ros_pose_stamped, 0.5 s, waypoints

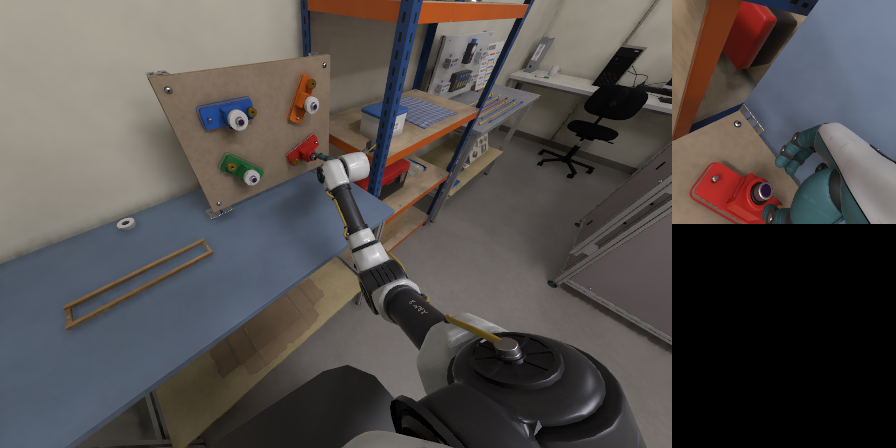R 730 -361 963, 97 23 -1, 7 -34 -94, 40, tips 15 19 124, 24 74 125, 6 74 125, -10 40 65, -21 39 59. Base. Head -30 42. Camera 106 -45 1383, 58 -37 -72, -50 -87 4
pose: {position: {x: 0.7298, y: -0.3608, z: 0.9628}, orientation: {x: -0.626, y: 0.336, z: -0.528, w: 0.465}}
gripper: {position: 0.0400}
thumb: {thumb_x: 0.0148, thumb_y: 0.0192, thumb_z: 0.1244}
index: {index_x: 0.0237, index_y: 0.0742, index_z: 0.1252}
middle: {middle_x: 0.0063, middle_y: 0.0742, middle_z: 0.1253}
ring: {ring_x: -0.0098, ring_y: 0.0405, ring_z: 0.0652}
little: {little_x: -0.0210, little_y: 0.0394, little_z: 0.0595}
base: {forward: 0.0000, left: 0.0000, turn_left: 0.000}
head: {pan: -0.521, tilt: 0.732}

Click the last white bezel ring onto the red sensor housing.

pose: {position: {x: 0.7079, y: -0.3656, z: 0.9632}, orientation: {x: -0.626, y: 0.337, z: -0.528, w: 0.465}}
gripper: {position: 0.0402}
thumb: {thumb_x: 0.0146, thumb_y: 0.0191, thumb_z: 0.1244}
index: {index_x: 0.0236, index_y: 0.0741, index_z: 0.1252}
middle: {middle_x: 0.0064, middle_y: 0.0741, middle_z: 0.1253}
ring: {ring_x: -0.0099, ring_y: 0.0402, ring_z: 0.0651}
little: {little_x: -0.0206, little_y: 0.0394, little_z: 0.0597}
